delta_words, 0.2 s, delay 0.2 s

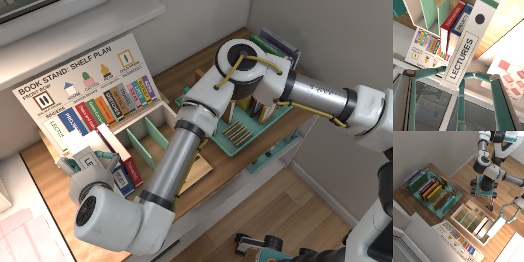R -276 629 296, -47 62 62, -82 -6 -57, 32, tips 0 -39 198, 8 12 195, -4 13 195. Base. Camera 1007, 0 85 52, 100 0 0

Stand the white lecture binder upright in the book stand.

R right 1 down 4 tipaway 0 close 15t500542487i500475496m499471494 B500500500
